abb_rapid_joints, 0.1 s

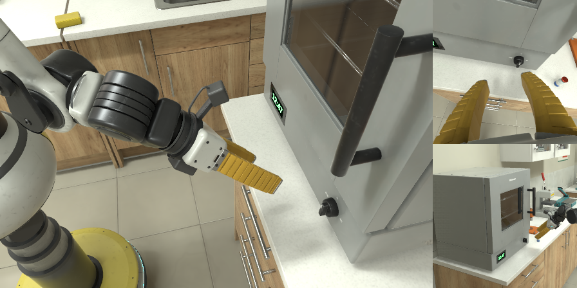R joints 78 32 155 28 52 -64, 249 -577 1019, 48 -53 -70, -49 -82 29, 61. Torso joints 199. Camera -73 -712 1465, 56 39 -73, 53 -84 -4
MoveAbsJ [78.0,32.5,154.8,27.5,51.7,-63.5], vmax, fine, tool0;
g_MoveTo 60.8;
Set_torso [198.8];

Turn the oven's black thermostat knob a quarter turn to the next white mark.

MoveAbsJ [75.8,39.6,158.5,23.4,43.5,-56.5], vmax, fine, tool0;
g_MoveTo 60.4;
